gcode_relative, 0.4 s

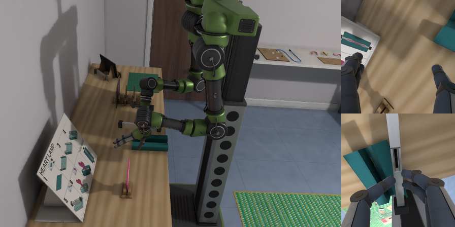R 311 -31 104, -8 -6 -100, -22 -97 7, 10, tips 0 -13 143, 12 14 146, -12 14 146. L 398 165 99, 56 -14 -82, -78 -43 -46, 126, tips 0 75 145, 12 -74 147, -12 -74 147. Base. Camera 345 1438 1098, -10 -85 -53, -99 5 10

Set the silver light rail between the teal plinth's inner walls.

T1 G91 G1 X-43.7 Y36.8 Z0.3 A0.1 B1.1 C9.3 S0.0
